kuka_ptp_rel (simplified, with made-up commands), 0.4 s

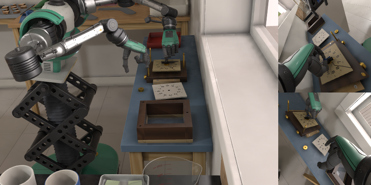R joints 102 90 -81 136 83 -63 25, 420 -243 993, 1 0 -100, 91 41 1, 47, tips 15 4 123, 15 89 124, 7 44 74, -10 40 66, -21 39 59. L joints 104 27 -99 79 123 -57 -49, 538 -10 925, 0 0 -100, 2 100 0, 1, tips 18 -34 106, 18 -56 108, 6 -45 63, -10 -43 56, -22 -41 51. Torso joints 217. Base. Camera 555 -1508 1552, -9 88 -47, 100 7 -7

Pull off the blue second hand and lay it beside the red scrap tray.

R: PTP_REL {A1 0.03, A2 -0.11, A3 0.02, A4 0.09, A5 -0.10, A6 -0.10, A7 0.20}
R: GRIP(47.4)
L: PTP_REL {A1 3.55, A2 6.28, A3 -1.56, A4 5.58, A5 0.02, A6 1.46, A7 4.04}
L: GRIP(0.0)
L: SET_thumb({thumb_x -1.5, thumb_y 5.8, thumb_z 4.1})
L: SET_index({index_x -0.9, index_y -3.9, index_z 2.3})
